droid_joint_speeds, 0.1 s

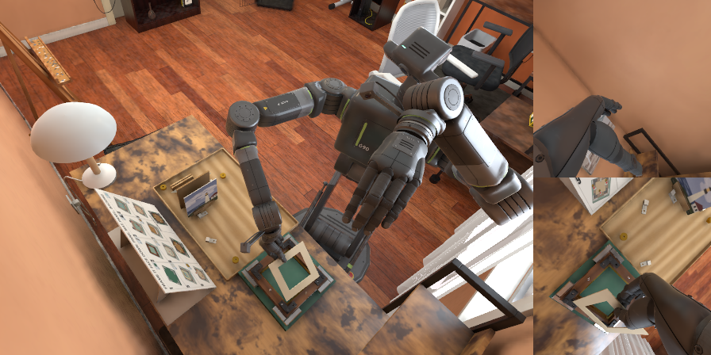R joints 94 32 -107 87 106 -69 147, 487 -79 158, -2 75 -66, -17 -65 -74, 0, tips 16 40 124, 23 53 125, 8 51 126, -10 43 56, -22 42 51. L joints 124 13 -66 72 49 -88 51, 569 39 710, 59 0 -81, -81 0 -59, 96, tips 15 12 123, 21 -106 124, 4 -106 125, -13 -107 122, -28 -104 102. Torso joints 321. Base. Camera 893 35 1145, -53 -27 -81, -56 82 8

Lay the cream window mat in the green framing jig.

[0.01, 0.01, -0.14, 0.22, -0.40, 0.19, 0.00, 1.00, 0.000, 0.000, 0.000, 0.000, 0.000, 0.000, 0.000, 0.000, 0.000, 0.000, 0.000, 0.000, 0.000, 0.000, 0.000, 0.00, 0.00, 0.00, 0.00, 0.00, 0.00, 0.00, 0.00, 0.000, 0.000, 0.000, 0.000, 0.000, 0.000, 0.000, 0.000, 0.000, 0.000, 0.000, 0.000, 0.000, 0.000, 0.000, 0.000, 0.000, 0.000, 0.00]
